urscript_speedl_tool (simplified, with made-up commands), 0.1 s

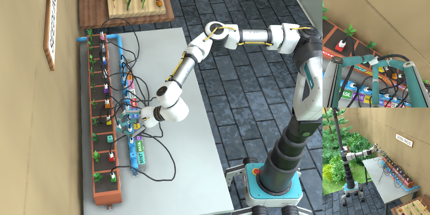R -178 1264 906, -81 57 14, -2 -27 96, 10, tips 0 -13 198, -6 7 193, -10 4 198. Base. Camera 2294, 0 78 62, 100 0 0

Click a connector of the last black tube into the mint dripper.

speedl(in_tool([-0.027, -0.013, 0.128, -0.18, 0.23, -0.25]), a=5)
rq_move(193)
set_thumb([0.000, 0.000, 0.000])
set_index([0.000, 0.000, 0.000])
set_middle([0.000, 0.000, 0.000])
set_base([0.000, 0.000, 0.00])
